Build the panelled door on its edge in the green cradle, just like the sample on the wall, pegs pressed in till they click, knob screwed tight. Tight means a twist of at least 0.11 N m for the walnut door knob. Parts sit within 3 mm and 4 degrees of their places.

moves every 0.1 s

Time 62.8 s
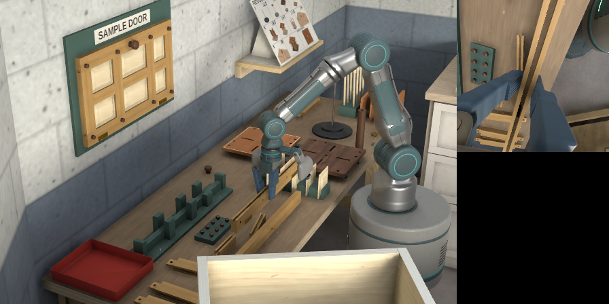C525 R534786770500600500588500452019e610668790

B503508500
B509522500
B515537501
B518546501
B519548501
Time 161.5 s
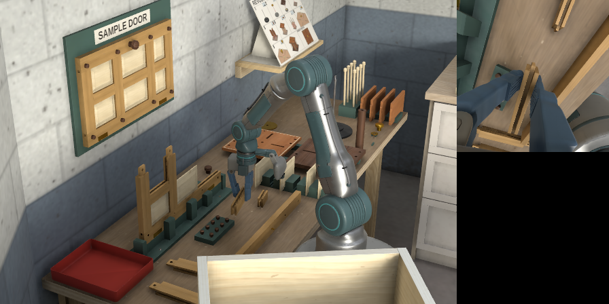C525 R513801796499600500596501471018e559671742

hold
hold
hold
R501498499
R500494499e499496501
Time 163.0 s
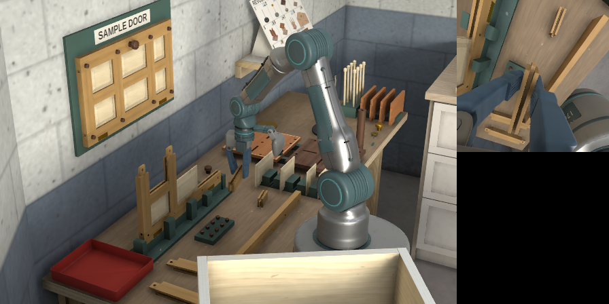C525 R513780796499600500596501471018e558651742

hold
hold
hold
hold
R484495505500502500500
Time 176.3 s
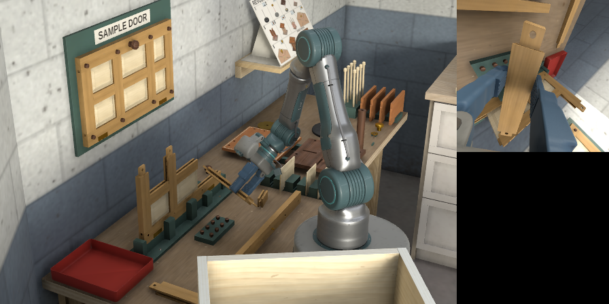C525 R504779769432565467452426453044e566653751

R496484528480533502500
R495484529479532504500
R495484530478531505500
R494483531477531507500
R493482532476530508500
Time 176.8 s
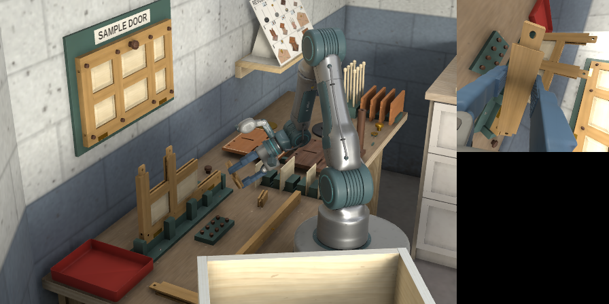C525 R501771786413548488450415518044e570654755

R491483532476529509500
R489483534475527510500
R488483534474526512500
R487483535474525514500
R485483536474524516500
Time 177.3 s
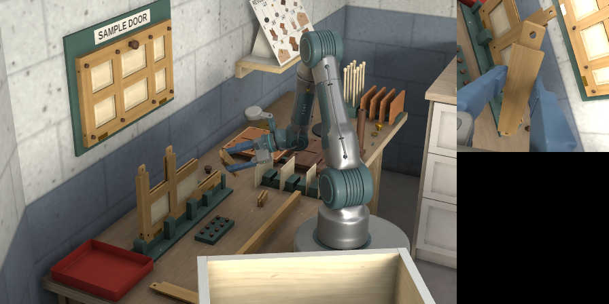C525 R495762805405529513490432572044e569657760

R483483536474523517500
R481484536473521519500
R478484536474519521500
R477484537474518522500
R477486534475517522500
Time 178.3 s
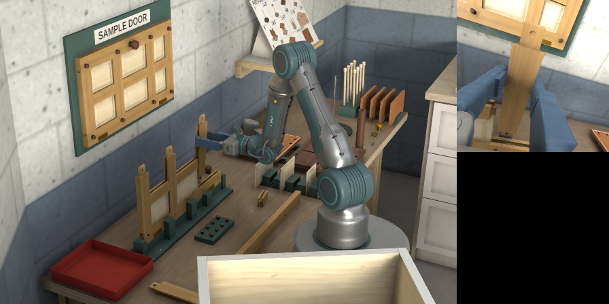C525 R477757829412499548548501588044e551668769

R499500497
hold
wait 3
R500498498
R500498497
hold
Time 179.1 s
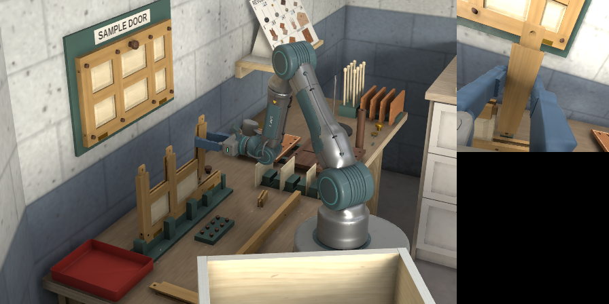C525 R477757829412499548548500588044e550669769

hold
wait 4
R500498498498500497500
R500499498497501495500
R501498497498501496500
R501498498499500498500
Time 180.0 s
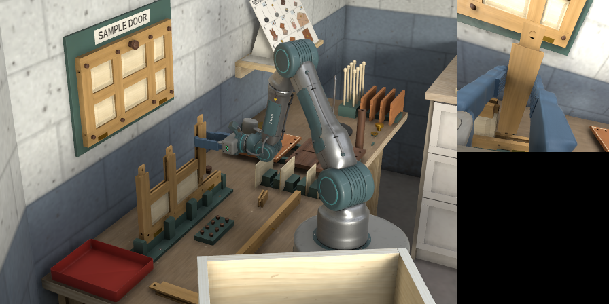C525 R477757829413505549549500587044e551666766

hold
hold
hold
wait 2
R500502498
R499505496501501499500
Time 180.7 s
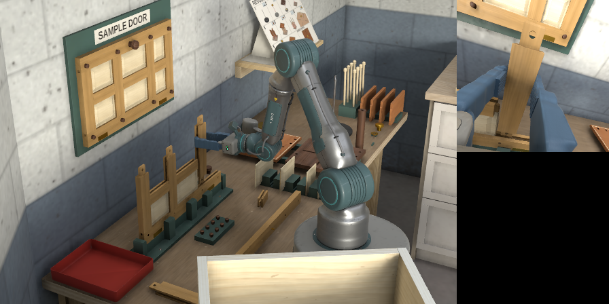C525 R477758828413506548549500587044e552666766

R498505495
R498503493
R498501493
R497500493
R498499494
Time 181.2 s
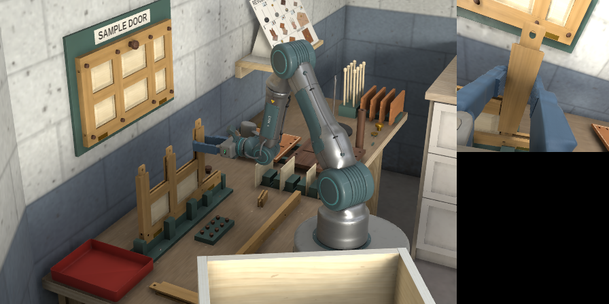C525 R475759826413506549549499587044e549667766

hold
hold
hold
R500502499
R500505499
R500509499
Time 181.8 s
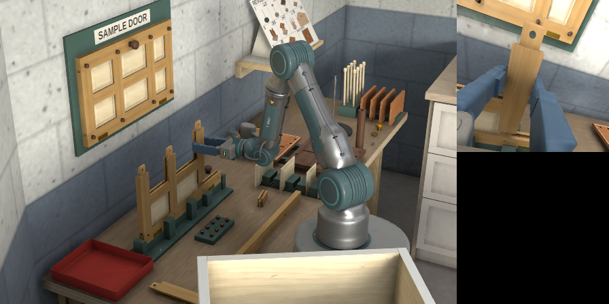C525 R475761825413506549549499587044e548668767

R501510499
R501510499
R501508499
R501504499
hold
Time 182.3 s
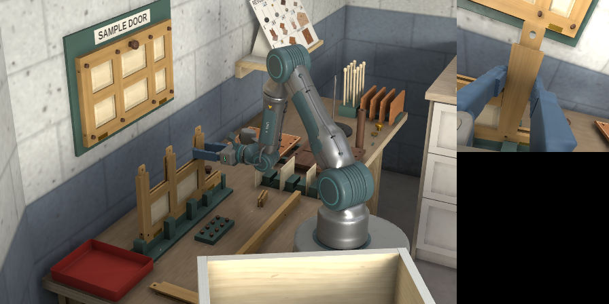C525 R475766826413506549549500587044e546672770

hold
R500499498
R500499498500500500510
hold
hold
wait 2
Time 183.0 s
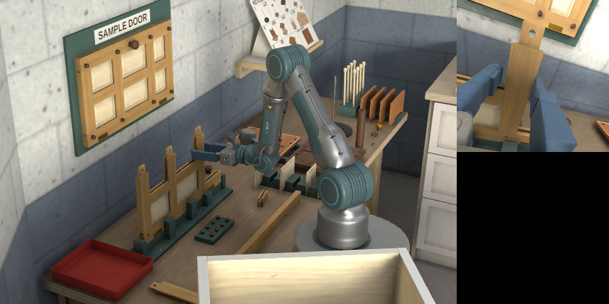C525 R475766826413506549549500587054e546672770

hold
R508498497
R516498494500499499470
R529499491501497496500
R538502490503494492500
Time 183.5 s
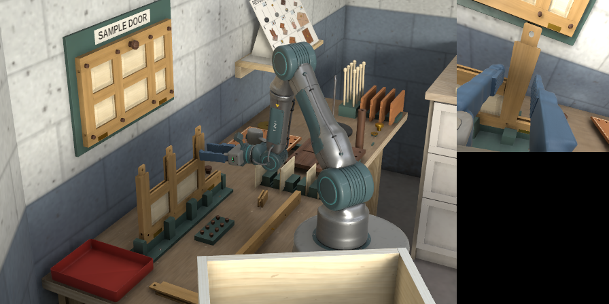C525 R484766823412509547547497588042e551670771

R546506497505488486500
R549510504506483479500
R553512509507480475500
R554514509507480474500
R555515509507480474500
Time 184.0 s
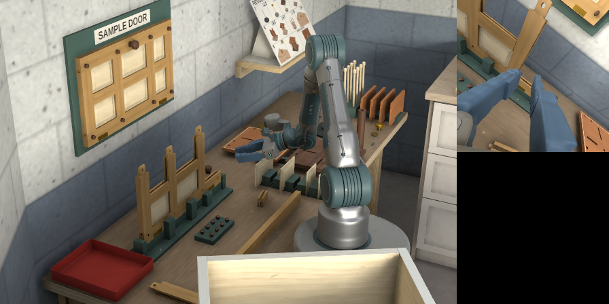C525 R510773826411540521511475596024e573663770

R556515510508480473500
R558514511508479472500
R560514512508479472500
R562515512508479471500
R564515513509478471500
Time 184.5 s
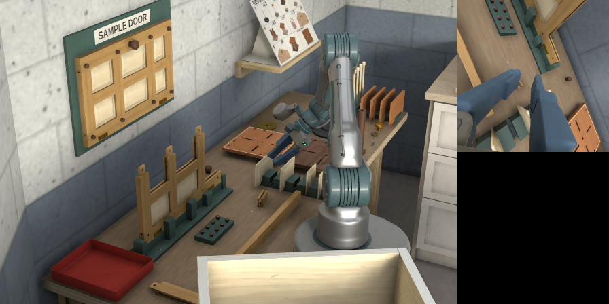C525 R541781831436577499461468586024e583661768

R566514514509477470500
R568515514509477469500
R568514515509477469500
R567514515509478469500
R557514514508481473500
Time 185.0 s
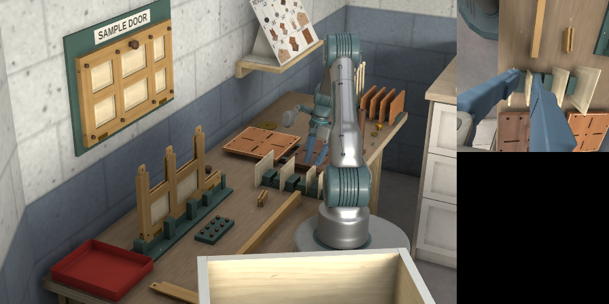C525 R576789839485599496419490558024e585662770

R543514511507485479500
R524513506504491488500
R509511501
R502506500
hold
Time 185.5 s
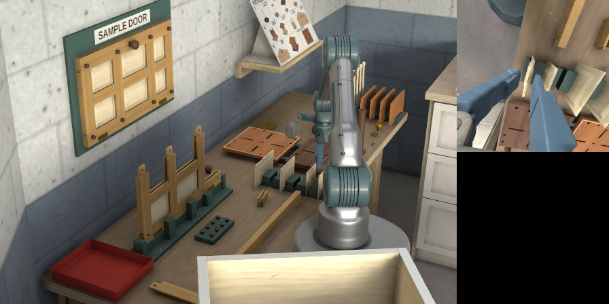C525 R585795841500600500412500548024e585664773

hold
hold
hold
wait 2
R499506498
R498514497501499499500
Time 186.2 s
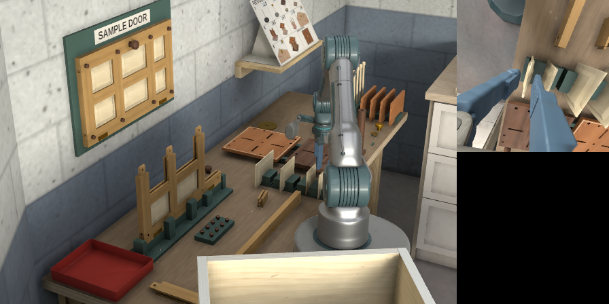C525 R584797841500600500412500548024e585664774

R499520497
R500521499
R501521499
R501520499
R502514498
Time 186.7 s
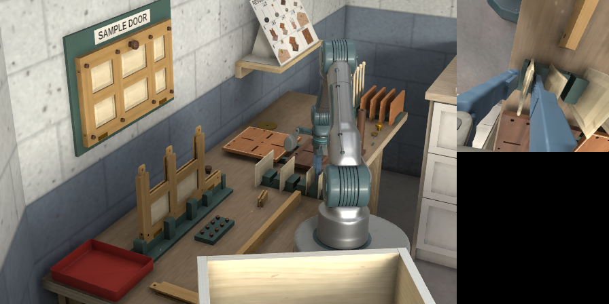C525 R584808841501600500412501547024e584670780

R502507498
R502502498
hold
hold
R500498499500500500476
hold
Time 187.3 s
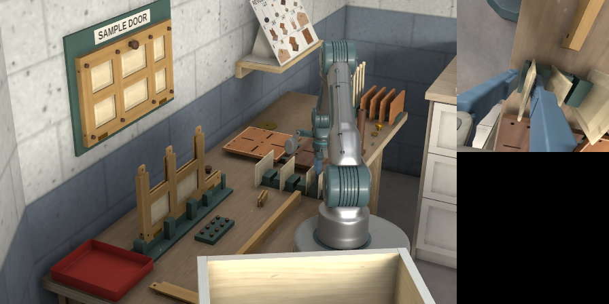C525 R585810841501600501412500547024e584671781

hold
hold
hold
hold
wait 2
R500487499
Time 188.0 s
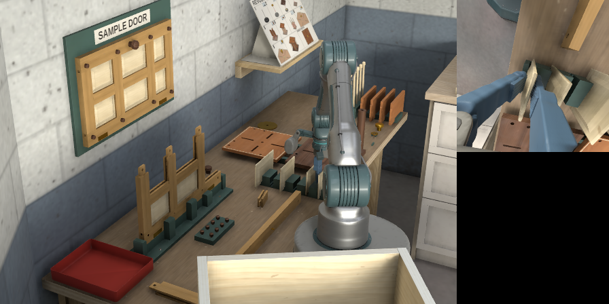C525 R585810841501600501412500547013e584671781

R500475499
R500463498
R500458497500498500500
R498456490500490500500
R496458482500480500500
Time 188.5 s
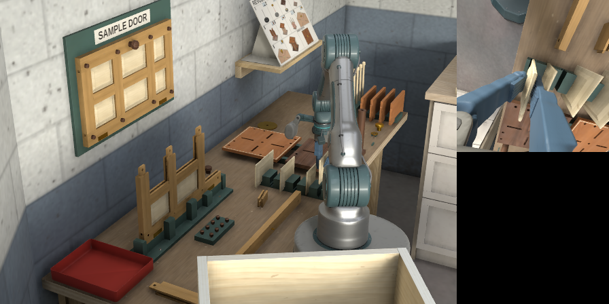C525 R584792839501600501409500542013e584662770

R493461474499471500500
R488464471499465500500
R480470474499462500500
R471476479499461500500
R462483486499461500500
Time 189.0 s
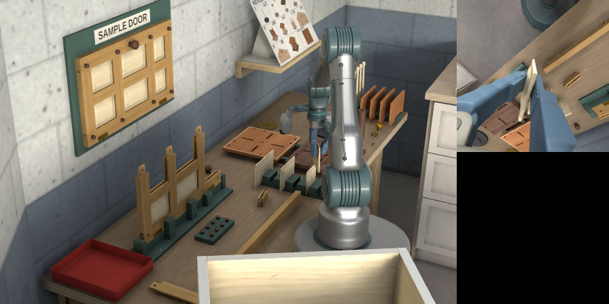C525 R575775827501600502402501481013e581651752

R455488491499461500500
R451492495499462500500
R450495497499462500500
R449497500499461501500
R449499502499461501500
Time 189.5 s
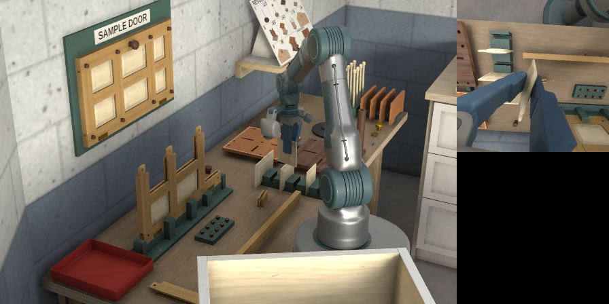C525 R550771825501600501439501421013e572652751

R449502504500462501500
R449503506500462501500
R450504507500461500500
R451506507500461500500
R451507508500462501500
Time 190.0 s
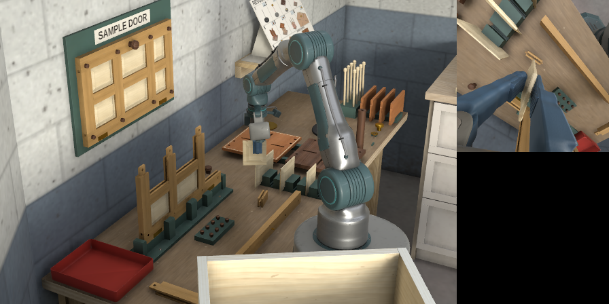C525 R523774829502600500506500400013e560658758

R451508510500462501500
R452509511500462501500
R452510511500462501500
R453510512500462501500
R455511512500463501500
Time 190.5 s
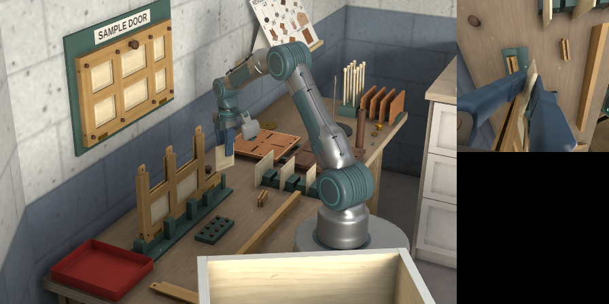C525 R497779835501600500569499428013e545670767

R464514507500471501500
R475516500501482501500
R487513496501492501500
R495509495
R500504496
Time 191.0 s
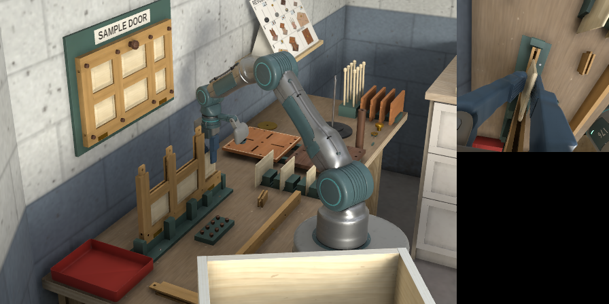C525 R485787836501600500588499452013e537677770

hold
hold
hold
R500498499
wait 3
R501501500500499500500
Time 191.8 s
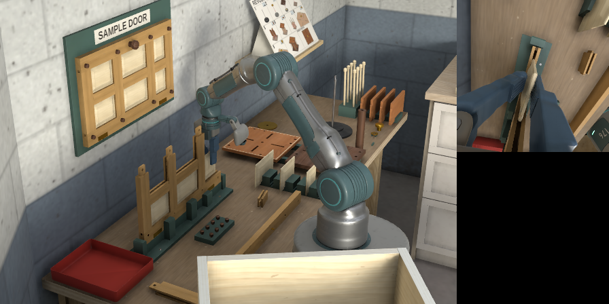C525 R485787836501600500588499452013e537677770

R501504500
R500506499
R499505497
R498502495
R498500493
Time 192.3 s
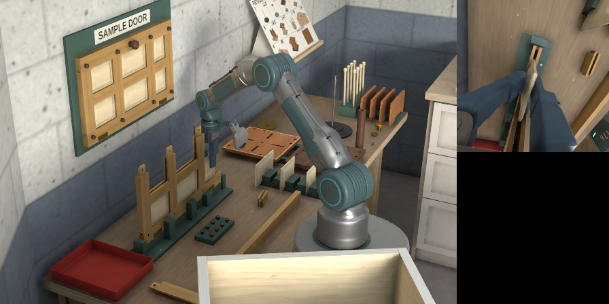C525 R485790835501600500588499453013e536679771

R498500493
R498500494
hold
hold
hold
R500500499500500500510
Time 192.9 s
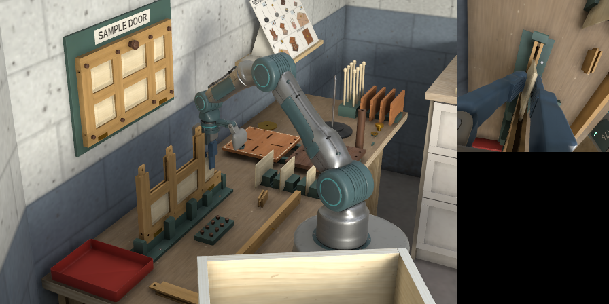C525 R484791834501600500588499453013e536678770

hold
hold
hold
hold
hold
R502489498
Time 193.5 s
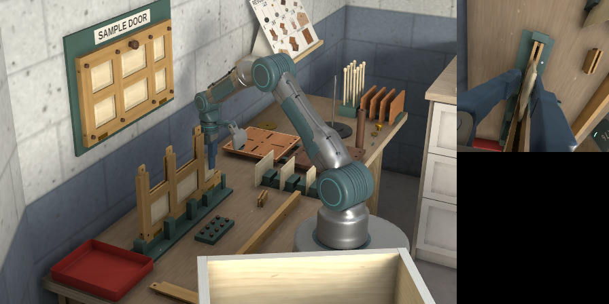C525 R484791834501600500588499453023e535679770

R503479498
R502466498
R501457498
R501456498
R505461498500500500511
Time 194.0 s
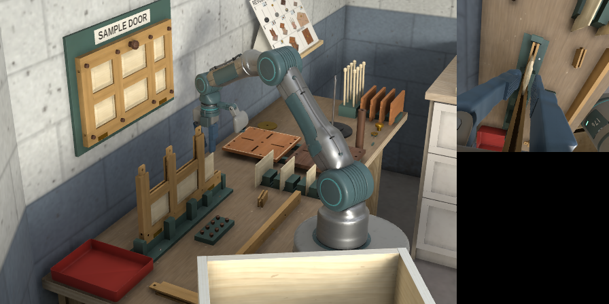C525 R485772833501600500588500453023e540672766

R524472497500498500500
R546485496500496500500
R560502495500495500500
R562518495500495500500
R558534495500495499500
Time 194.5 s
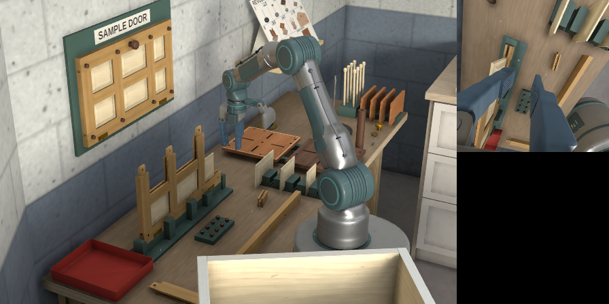C525 R510772832500600500591500460034e553662761

R553544495500494499500
R547552495500494499500
R542555496500495500500
R534553497500496500500
R526548497500496499500
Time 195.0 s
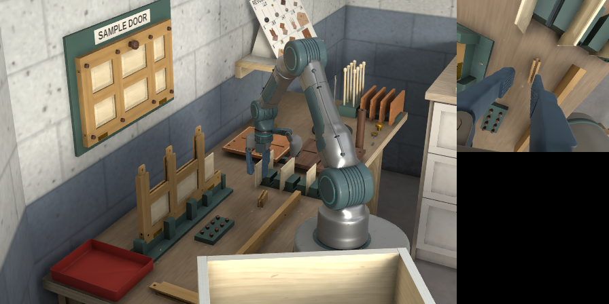C525 R532801830500600499595500468034e558666769

R514534497
R505519498
R500506499501500500500
R500500499
hold
hold
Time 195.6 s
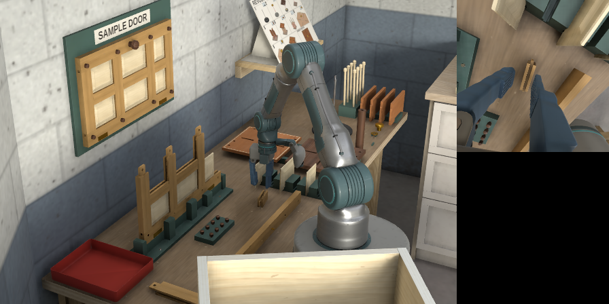C525 R534808830500600500595500470034e558670774

hold
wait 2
R501505498
R503512497501501501500
R503518497
R502521498
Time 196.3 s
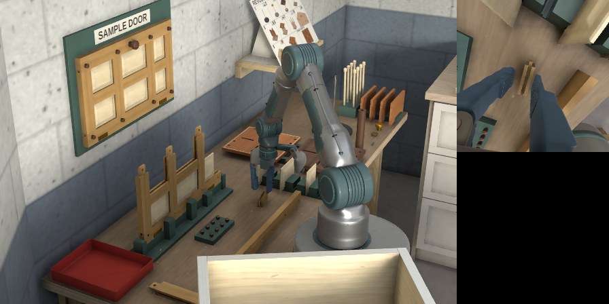C525 R535814829499600501595501469034e557672777

R501524498
R500523499
R499515500501500501500
R498507500
hold
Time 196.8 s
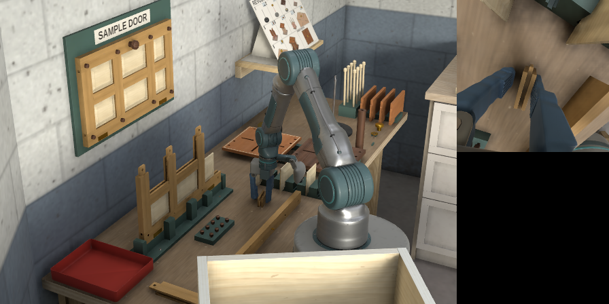C525 R535823830499600501595502469034e555678782

R499500499
hold
R500499499500500500466
hold
hold
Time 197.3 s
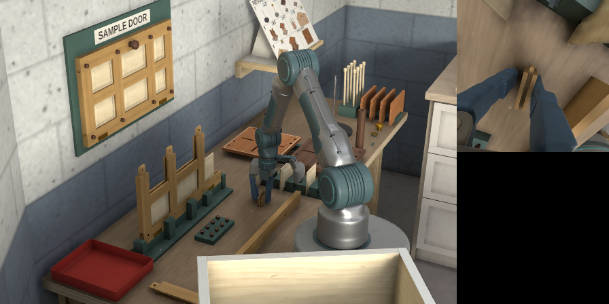C525 R534823830499600501595502469021e555679782

hold
hold
hold
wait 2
R501487499
R500473499
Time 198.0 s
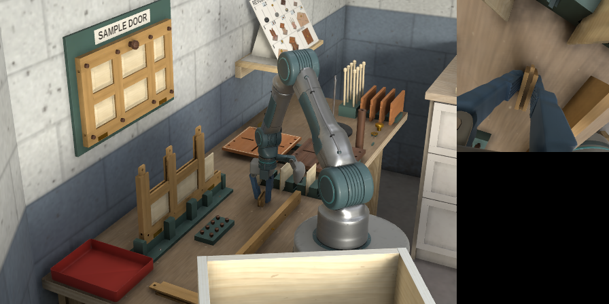C525 R534822830499600501595502469018e555678781

R498459499500501500500
R495450499
R488442501500503500500
R480438503500505500500
R470441505499505499500
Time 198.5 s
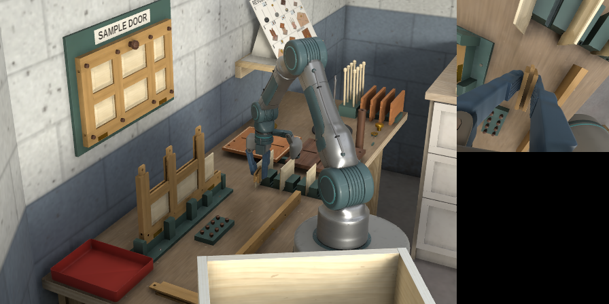C525 R529795831499600502594502465018e558664768

R460447506499505500500
R450456508499505500500
R444464509500506500500
R439474510500505500500
R438482510500505501500
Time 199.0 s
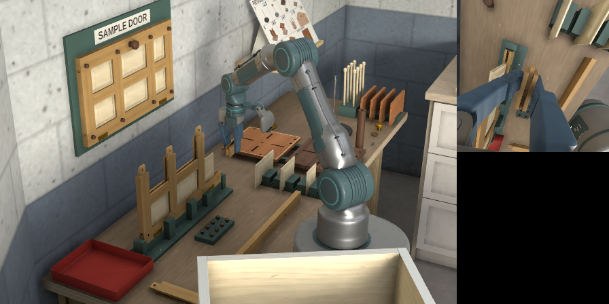C525 R503774835500600501590500456018e549665764

R448494505500504501500
R463504500
R481509496500501501500
R493509495
R499505496
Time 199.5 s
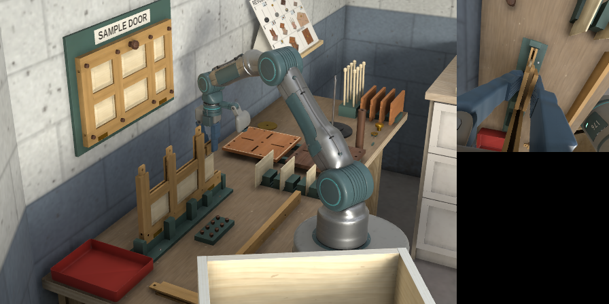C525 R486775836500600501588500452018e540673767

hold
hold
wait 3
R499502499
R498505499
R499507498
